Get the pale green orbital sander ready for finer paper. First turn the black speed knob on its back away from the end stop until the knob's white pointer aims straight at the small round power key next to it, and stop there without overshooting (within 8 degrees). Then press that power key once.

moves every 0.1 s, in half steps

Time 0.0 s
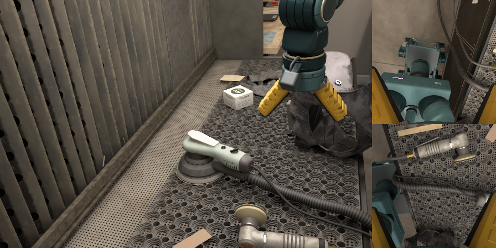C528 R546583392500600500407500536087e609525448 L624569325500600500407500536087e698529363

hold
R496500513500504500500
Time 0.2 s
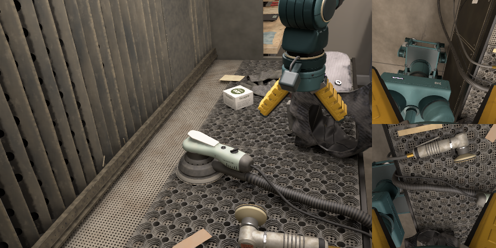C528 R546583393500600500407500537087e609525448 L623569325500600500407500536087e699529363

R488500532500510500500
R480502557500518500500
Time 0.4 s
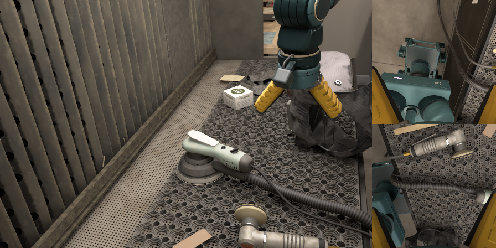C528 R545583397500600500409500541087e610525449 L624569325500600500407500536087e698529363

R471506579500526500500
R466510592500530500500
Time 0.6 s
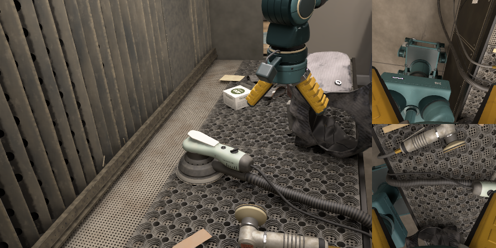C528 R541583406500600500413500550087e612525450 L624569325500600500407500536087e698529363

R465512594500530500500
R467518596500530500500
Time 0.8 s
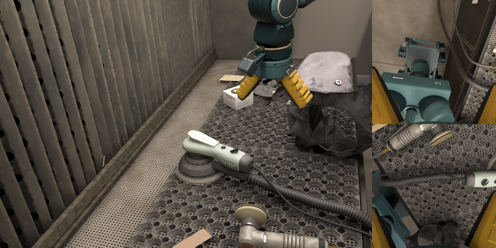C528 R538585416500600500420500559087e613525451 L624569325500600500407500536087e698529363

R466526592500530500500
R468534589502530500500
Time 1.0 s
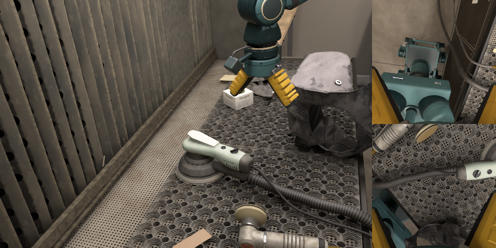C528 R534588426500600499427501568087e614525451 L624569325500600500407500536087e698529363

R468542587502530500500
R471550579500530502500
